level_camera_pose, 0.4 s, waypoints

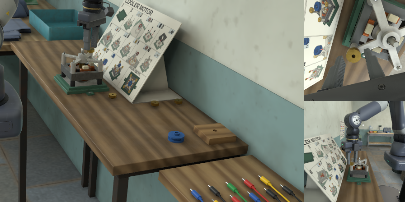R -163 494 1702, 0 100 0, -44 0 -90, 36. Camera 1442, 4 37 93, 99 -10 0
R459624676500600500456500410036

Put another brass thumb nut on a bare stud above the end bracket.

R467614664500600500474500403042
